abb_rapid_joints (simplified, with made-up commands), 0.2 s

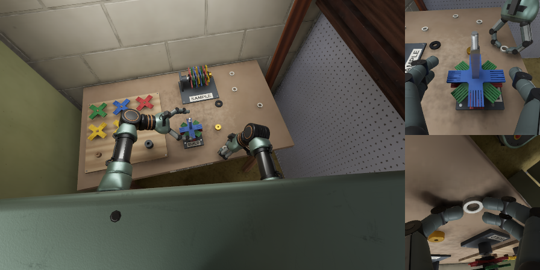R joints -5 -3 84 20 -72 -149, 409 -128 -7, 14 37 -92, -81 57 11, 24, tips 0 -21 130, 12 21 131, -12 20 131. L joints 8 0 71 62 -76 -11, 486 35 103, 14 -86 -49, -99 -12 -9, 108, tips 0 64 146, 12 -57 148, -12 -66 147. Torso joints 882. Base. Head -4 66. Camera 113 -5 809, 41 -3 -91, -7 -100 0
T_ROB_R: MoveAbsJ [-5.3,-3.4,84.2,19.7,-71.6,-149.4], v10, fine, tool0;
T_ROB_R: g_MoveTo 24.1;
T_ROB_R: Set_thumb [0.0,-20.6,129.5];
T_ROB_R: Set_index [11.5,20.8,130.7];
T_ROB_R: Set_middle [-11.5,20.5,130.9];
T_ROB_L: MoveAbsJ [8.3,-0.2,71.1,61.6,-76.4,-10.7], v10, fine, tool0;
T_ROB_L: g_MoveTo 108.2;
T_ROB_L: Set_thumb [0.0,64.0,145.7];
T_ROB_L: Set_index [11.5,-56.8,147.6];
T_ROB_L: Set_middle [-11.5,-65.8,146.7];
Set_torso [881.5];
Set_base [0.0,0.0,0.0];
Set_head [-4.0,65.5];

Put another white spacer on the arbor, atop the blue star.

T_ROB_R: MoveAbsJ [-5.2,-3.4,84.1,19.7,-71.6,-149.4], v10, fine, tool0;
T_ROB_R: g_MoveTo 18.4;
T_ROB_R: Set_thumb [0.0,-20.1,130.0];
T_ROB_R: Set_index [11.5,15.8,130.7];
T_ROB_R: Set_middle [-11.5,15.9,131.1];
T_ROB_L: MoveAbsJ [5.1,1.2,82.6,56.2,-75.3,1.7], v300, fine, tool0;
T_ROB_L: g_MoveTo 114.7;
T_ROB_L: Set_thumb [0.0,66.3,145.7];
T_ROB_L: Set_index [11.5,-64.5,147.2];
T_ROB_L: Set_middle [-11.5,-64.8,146.7];
Set_base [0.0,-0.1,0.0];
Set_head [-3.8,65.5];
